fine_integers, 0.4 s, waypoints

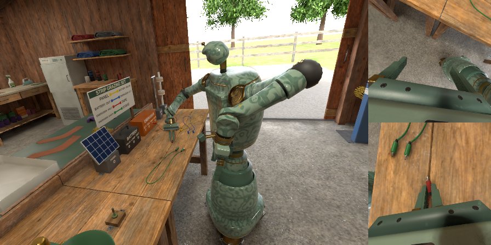R 404 -172 15, 11 49 -87, 98 -21 0, 11. L 316 455 198, 23 -8 -97, -30 -95 1, 110. Base. Camera 532 1038 669, -17 -90 -40, -97 22 -9
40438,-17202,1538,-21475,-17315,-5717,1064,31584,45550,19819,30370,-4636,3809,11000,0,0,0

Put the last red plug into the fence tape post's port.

40318,-17824,3001,-21764,-17052,-5668,0,31654,45544,19801,30368,-4636,3802,11000,7,8,4
